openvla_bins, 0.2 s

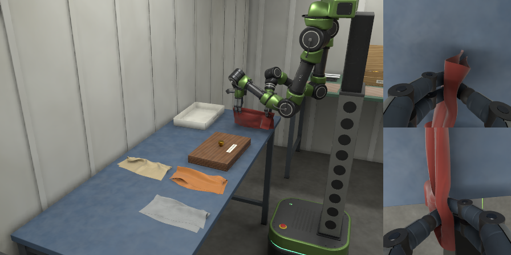R 446 -81 2093, 1 92 39, 42 -36 84, 0, tips 0 -8 146, 12 4 147, -12 5 147. L 288 -104 2162, 1 93 36, 42 -33 85, 0, tips 0 11 145, 12 -3 146, -12 -3 147. Base. Camera 1690, -1 -93 -38

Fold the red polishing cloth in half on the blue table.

133 122 123 128 126 128 1 128 128 128 128 128 128 128 128 128 132 121 123 128 128 128 0 128 128 128 128 128 128 128 128 128 128 128 128
